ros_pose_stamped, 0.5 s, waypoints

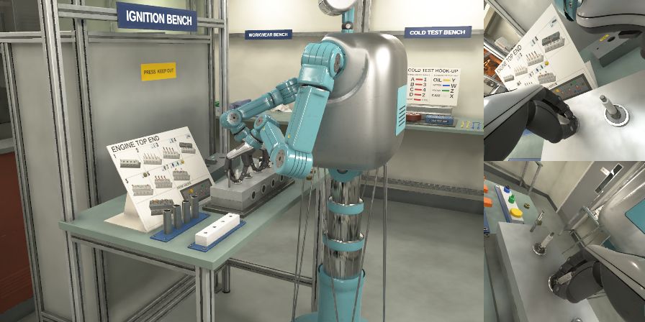R 364 -21 106, 0 -1 -100, -88 -47 0, 9, tips 15 34 124, 24 59 126, 6 57 126. L 365 144 108, 0 0 -100, -90 -44 0, 11, tips 16 -33 124, 24 -58 125, 7 -60 125. Base. Camera -394 1513 572, 46 -85 -25, -88 -48 0
right_pose: {position: {x: 0.3645, y: -0.0207, z: 0.1064}, orientation: {x: 0.857, y: -0.515, z: 0.002, w: 0.004}}
right_gripper: {position: 0.0091}
right_thumb: {thumb_x: 0.0153, thumb_y: 0.0340, thumb_z: 0.1241}
right_index: {index_x: 0.0244, index_y: 0.0592, index_z: 0.1261}
right_middle: {middle_x: 0.0064, middle_y: 0.0570, middle_z: 0.1256}
left_pose: {position: {x: 0.3649, y: 0.1445, z: 0.1076}, orientation: {x: -0.848, y: 0.531, z: -0.001, w: 0.000}}
left_gripper: {position: 0.0112}
left_thumb: {thumb_x: 0.0157, thumb_y: -0.0329, thumb_z: 0.1239}
left_index: {index_x: 0.0239, index_y: -0.0582, index_z: 0.1253}
left_middle: {middle_x: 0.0067, middle_y: -0.0602, middle_z: 0.1254}
base: {forward: 0.0000, left: 0.0000, turn_left: 0.000}

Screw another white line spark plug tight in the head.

right_pose: {position: {x: 0.3644, y: -0.0204, z: 0.1062}, orientation: {x: 0.740, y: -0.673, z: 0.004, w: 0.000}}
right_gripper: {position: 0.0000}
right_thumb: {thumb_x: 0.0157, thumb_y: 0.0435, thumb_z: 0.1217}
right_index: {index_x: 0.0230, index_y: 0.0544, index_z: 0.1237}
right_middle: {middle_x: 0.0061, middle_y: 0.0513, middle_z: 0.1233}
left_pose: {position: {x: 0.3648, y: 0.1443, z: 0.1073}, orientation: {x: -0.725, y: 0.688, z: 0.003, w: 0.002}}
left_gripper: {position: 0.0000}
left_thumb: {thumb_x: 0.0155, thumb_y: -0.0402, thumb_z: 0.1227}
left_index: {index_x: 0.0233, index_y: -0.0532, index_z: 0.1249}
left_middle: {middle_x: 0.0067, middle_y: -0.0578, middle_z: 0.1243}
base: {forward: -0.0001, left: 0.0000, turn_left: 0.000}
